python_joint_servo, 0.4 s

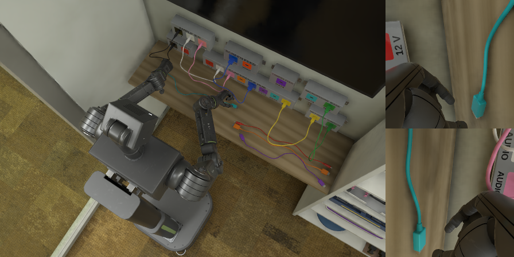R joints 23 -1 -44 71 -42 -69 15, 569 -81 904, 27 -71 -65, 93 36 0, 15, tips 13 20 104, 13 58 105, 6 37 62, -8 33 56, -17 33 50. L joints 10 26 -23 87 -20 -48 -1, 565 330 902, 30 69 -65, -92 40 0, 15, tips 13 -20 105, 13 -59 105, 5 -36 62, -8 -34 56, -18 -33 50. Torso joints 879. Base. Camera -67 -399 2504, 25 24 -94, 54 -84 -7
right.servo_j([0.398, -0.015, -0.765, 1.241, -0.728, -1.196, 0.266])
right.gripper.move(0.015)
right.move_thumb(0.013, 0.020, 0.104)
right.move_index(0.013, 0.058, 0.105)
right.move_middle(0.006, 0.037, 0.062)
right.move_ring(-0.008, 0.033, 0.056)
right.move_little(-0.017, 0.033, 0.050)
left.servo_j([0.178, 0.457, -0.398, 1.524, -0.358, -0.835, -0.026])
left.gripper.move(0.015)
left.move_thumb(0.013, -0.020, 0.105)
left.move_index(0.013, -0.059, 0.105)
left.move_middle(0.005, -0.036, 0.062)
left.move_ring(-0.008, -0.034, 0.056)
left.move_little(-0.018, -0.033, 0.050)
torso.move(0.879)
base.move(0.000, 0.000, 0.000)

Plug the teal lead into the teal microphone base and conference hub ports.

right.servo_j([0.455, -0.062, -0.784, 1.112, -0.746, -1.267, 0.383])
right.move_little(-0.018, 0.033, 0.049)
left.servo_j([0.180, 0.446, -0.400, 1.495, -0.378, -0.817, -0.014])
left.move_ring(-0.008, -0.035, 0.056)
